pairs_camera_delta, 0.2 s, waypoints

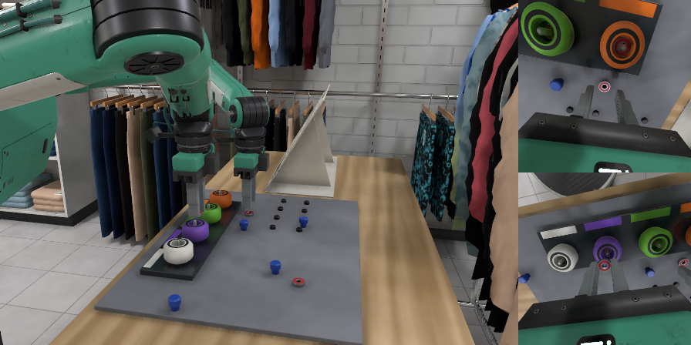R -124 71 850, 0 95 31, 21 -30 93, 21. L -24 64 1018, -1 95 30, 20 -29 93, 36. Base. Camera 421, 1 -95 -30

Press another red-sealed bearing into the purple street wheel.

R: position x=-6 y=-1 z=+9 rotation rx=+0.3 ry=-0.2 rz=+0.1 grip=-21 | L: position x=+0 y=+0 z=+0 rotation rx=+0.2 ry=+0.0 rz=-0.1 | base forward=+0 left=+0 turn_left=+0.0
